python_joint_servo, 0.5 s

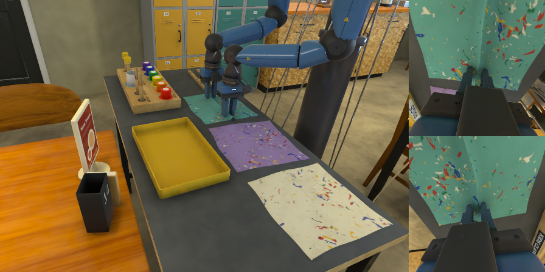R joints -17 -10 91 -1 -81 -82, 346 -138 13, 0 -1 -100, 99 16 0, 21. L joints -37 -7 88 0 -81 -44, 321 33 13, 0 0 -100, -99 -15 0, 23. Torso joints 802. Base. Camera 663 914 509, -23 -81 -54, -97 24 5
right.servo_j([-0.291, -0.182, 1.597, -0.009, -1.416, -1.435])
right.gripper.move(0.021)
left.servo_j([-0.651, -0.116, 1.534, -0.004, -1.420, -0.765])
left.gripper.move(0.023)
torso.move(0.802)
base.move(0.000, 0.000, 0.000)

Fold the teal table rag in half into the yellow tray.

right.servo_j([-0.288, -0.181, 1.588, -0.008, -1.409, -1.437])
right.gripper.move(0.006)
left.servo_j([-0.646, -0.114, 1.523, -0.003, -1.411, -0.769])
left.gripper.move(0.009)
